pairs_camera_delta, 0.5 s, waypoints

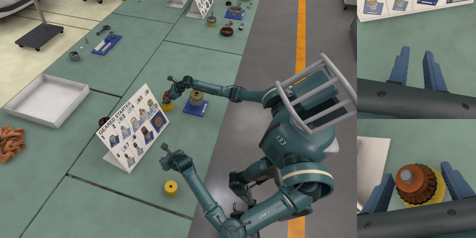R -86 -138 1548, -67 39 63, 17 -74 65, 70. L -61 185 1148, -38 2 93, 83 -43 35, 21. Base. Camera 1171, 0 -66 -75

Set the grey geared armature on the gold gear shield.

R: position x=-2 y=+1 z=+1 rotation rx=+0.1 ry=+0.0 rz=+0.1 grip=-40 | L: position x=+0 y=+0 z=+0 rotation rx=+0.0 ry=+0.0 rz=-0.1
